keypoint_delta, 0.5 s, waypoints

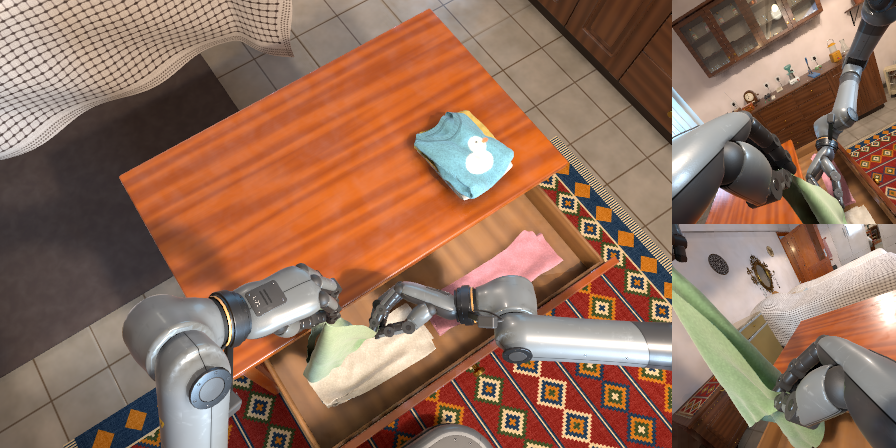R 64 932 165, -71 40 -58, -63 -1 77, 0, tips 17 46 121, 24 55 125, 6 53 124, -13 48 121. L -25 722 148, 36 93 3, -77 31 -56, 0, tips 15 -47 120, 24 -54 124, 6 -57 124, -13 -50 121. Base. Camera 1834, -1 93 36, 100 1 0

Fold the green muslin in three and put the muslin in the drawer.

R510470507507526512507525512t504525487i498479490m500493496r500501500 L493496491501500507497500512t505480489i499516492m500509495r500500500 B500500500
